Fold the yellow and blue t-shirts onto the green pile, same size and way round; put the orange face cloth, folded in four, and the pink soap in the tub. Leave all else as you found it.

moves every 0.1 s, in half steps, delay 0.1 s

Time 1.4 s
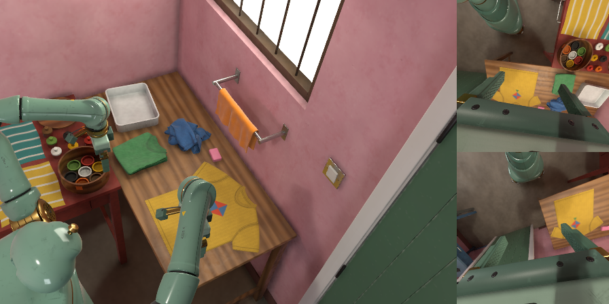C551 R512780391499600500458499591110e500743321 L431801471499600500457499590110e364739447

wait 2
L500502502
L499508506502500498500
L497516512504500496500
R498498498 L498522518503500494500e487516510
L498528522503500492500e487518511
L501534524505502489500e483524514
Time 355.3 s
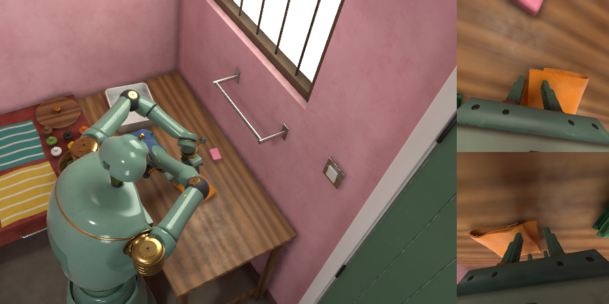C551 R491914533538591515439512578043e513840472 L511914548521598499561486422035e436835573

R500498500
hold
R502500500500500500508 L502500500500500500503
R506506501 L502510500
R512514503 L502520500
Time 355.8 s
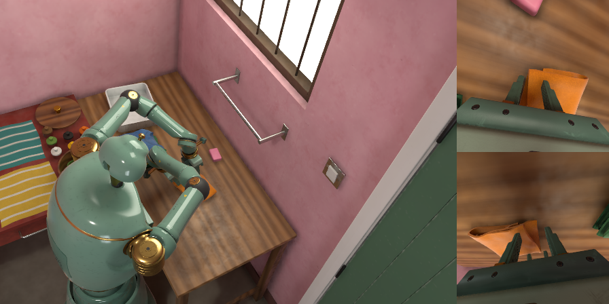C551 R491915533537592515439512578051e513840472 L511915548521598498561486422038e437836573

R514520502 L504524500
R514518502 L504524500
R508506501 L502516500
R502496498 L500508500
R498496498
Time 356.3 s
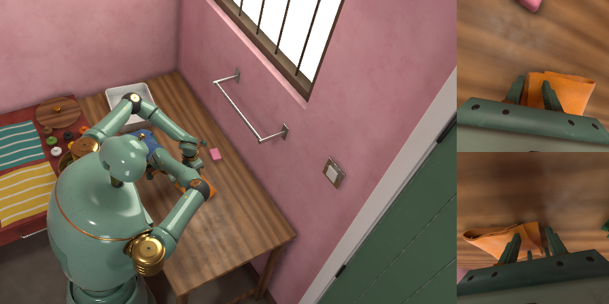C551 R494918533537592515439512578051e514842471 L512920548521598498561486422038e438839572

R500502500 L500502500
hold
R502502500 L500504500
hold
R502502500
hold
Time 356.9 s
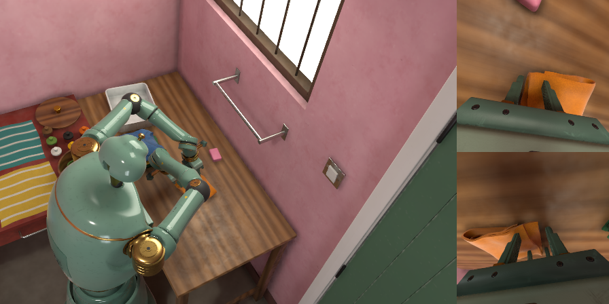C551 R494918533537592515439512578051e514843471 L512920548521598498561485422038e438839572

R500502500
R500502500
hold
hold
R500502500
R502504500498502496500 L500504500498502498500
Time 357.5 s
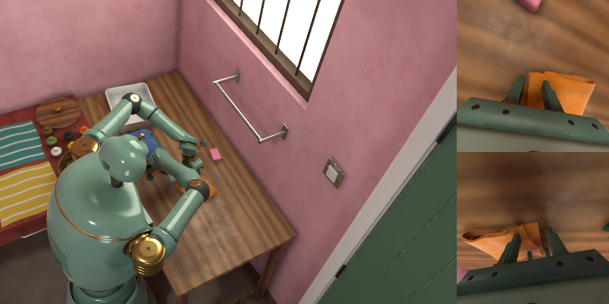C551 R494919533538591515439512578051e514843471 L512920548521598498561485422038e438839572

R502504502493506493500 L500504500493502495500
R502504502491506491500 L500506500491502495500
R500504502491506493500 L500504498493502495500
R502502500495504494500
R502502498 L500504500
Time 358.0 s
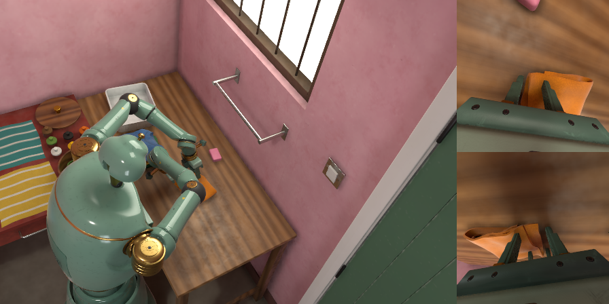C551 R495920534543590507444521580051e510852472 L512920548525596493559479422038e435841573

L500504500500500500500
hold
R502504500
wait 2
R504502496498500500460 L500504498500500500462
R505502491498500500460 L503502494
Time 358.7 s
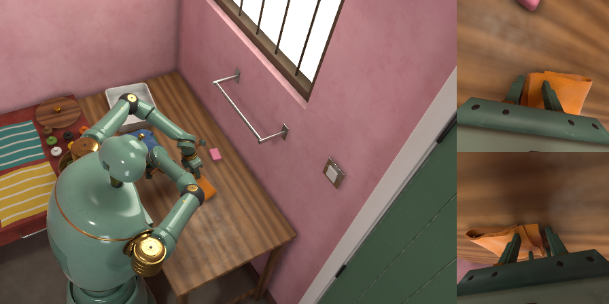C551 R495920534544589507444521580050e510852472 L512920548526596492559478422038e435841573

R509500489500500500464 L505502489
R511498487 L505502491
R511498487 L507502491
R509500487 L507502489
R507500489 L505502491
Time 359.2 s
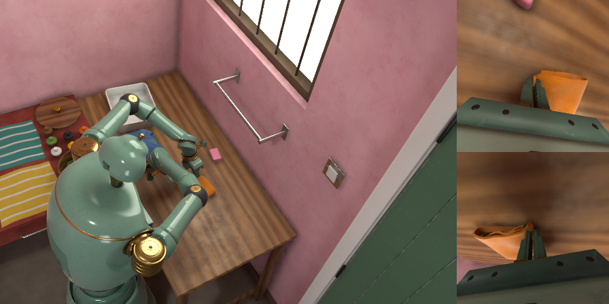C551 R497919531544589507444521580004e514851470 L513920546526596492559478422005e437841573

R505500493 L503500494
R504500496 L502502496
hold
R502502498
hold
